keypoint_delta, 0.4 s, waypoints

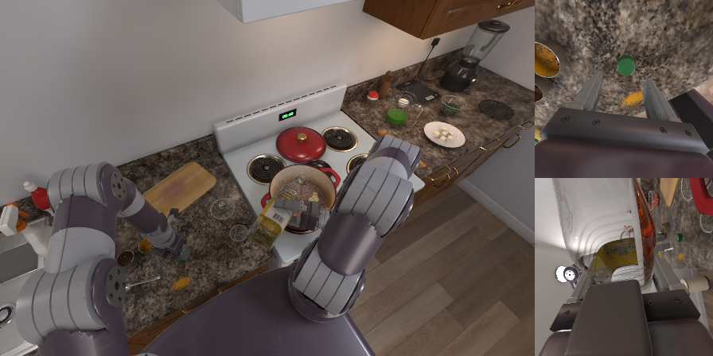R 32 649 361, -98 0 19, -1 100 -2, 76. L -316 820 291, -1 100 1, 95 1 -31, 65. Camera 1803, 0 80 60, 100 0 0

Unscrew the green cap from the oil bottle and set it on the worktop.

R499502499505497509496487494 L473430454505499497497500499
